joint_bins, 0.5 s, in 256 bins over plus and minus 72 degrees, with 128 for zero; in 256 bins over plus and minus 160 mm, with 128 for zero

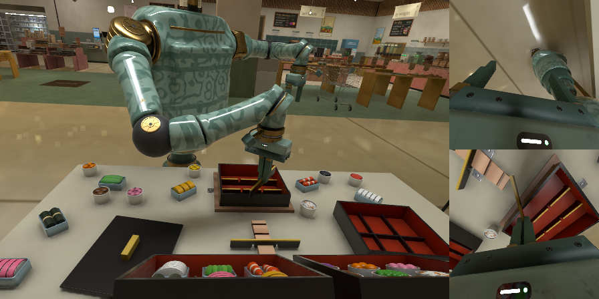R joints 57 24 -60 101 106 -134 17, 451 -108 101, 0 1 -100, -100 -9 0, 3. L joints 117 97 -110 135 127 -114 76, 291 399 209, -1 0 -100, 0 -100 0, 110. Torso joints 358. Base. Camera 707 -640 447, -54 73 -42, 78 62 7

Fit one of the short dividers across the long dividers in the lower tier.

127 119 125 130 129 121 105 0 128 128 128 128 129 127 128 255 127 128 128 128
